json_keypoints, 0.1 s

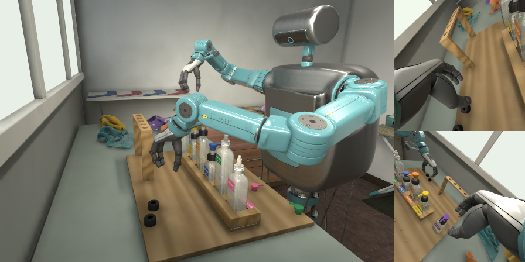R 391 -342 312, -6 19 -98, 95 32 0, 44, tips 15 17 124, 24 77 125, 6 76 126. L 596 50 131, -1 0 -100, -58 82 0, 46, tips 15 -16 124, 24 -77 125, 6 -77 125. Base. Camera 749 745 447, -32 -90 -28, -94 33 2
{"right": {"points": [398.6, -365.0, 429.8, 360.5, -352.1, 312.3, 421.4, -331.8, 312.3], "thumb": [15.0, 17.3, 124.5], "index": [23.6, 76.8, 125.5], "middle": [5.9, 76.1, 125.7]}, "left": {"points": [597.2, 50.6, 250.9, 577.5, 77.2, 131.0, 615.3, 23.5, 130.9], "thumb": [15.4, -16.2, 123.8], "index": [23.8, -77.1, 125.1], "middle": [6.2, -76.7, 124.9]}, "base": [0.0, 0.0, 0.000]}

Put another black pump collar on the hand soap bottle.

{"right": {"points": [398.6, -365.0, 429.8, 360.6, -352.0, 312.2, 421.4, -331.9, 312.3], "thumb": [14.6, 17.6, 124.2], "middle": [5.9, 75.7, 125.7]}, "left": {"points": [628.8, 74.1, 216.7, 607.3, 98.7, 96.6, 650.6, 48.9, 96.8], "thumb": [15.5, -16.3, 123.8], "index": [23.7, -77.2, 125.0], "middle": [6.2, -77.4, 124.8]}, "base": [0.0, 0.1, 0.000]}
